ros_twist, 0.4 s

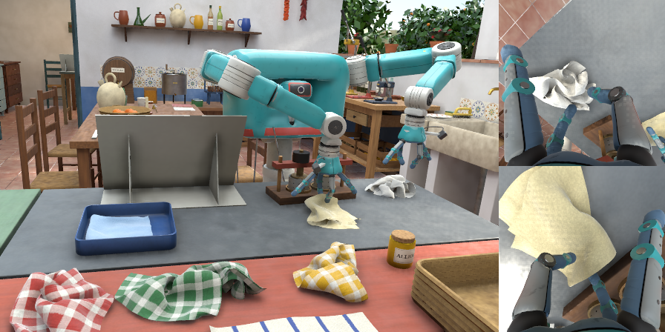R 437 -36 43, -1 0 -100, -100 8 1, 29, tips 0 -21 123, 96 0 109, 0 21 123, -96 0 108. L 386 289 117, -3 0 -100, 99 11 -3, 27, tips 0 20 123, 95 0 110, 0 -20 123, -96 0 109. Base. Camera 1489 -644 452, -91 32 -26, 32 95 4

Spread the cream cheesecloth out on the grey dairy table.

right_twist: {linear: {x: -0.005, y: 0.047, z: 0.065}, angular: {x: 0.00, y: 0.00, z: 0.00}}
right_gripper: {position: 0.028}
right_thumb: {thumb_x: 0.000, thumb_y: 0.000, thumb_z: 0.000}
right_index: {index_x: 0.000, index_y: 0.000, index_z: 0.000}
right_middle: {middle_x: 0.000, middle_y: 0.000, middle_z: 0.000}
right_ring: {ring_x: 0.000, ring_y: 0.000, ring_z: 0.000}
left_twist: {linear: {x: 0.000, y: 0.000, z: 0.000}, angular: {x: 0.00, y: 0.00, z: 0.00}}
left_gripper: {position: 0.027}
left_thumb: {thumb_x: 0.000, thumb_y: 0.000, thumb_z: 0.000}
left_index: {index_x: 0.000, index_y: 0.000, index_z: 0.000}
left_middle: {middle_x: 0.000, middle_y: 0.000, middle_z: 0.000}
left_ring: {ring_x: 0.000, ring_y: 0.000, ring_z: 0.000}
cmd_vel: {linear: {x: 0.000, y: 0.000}, angular: {z: 0.000}}
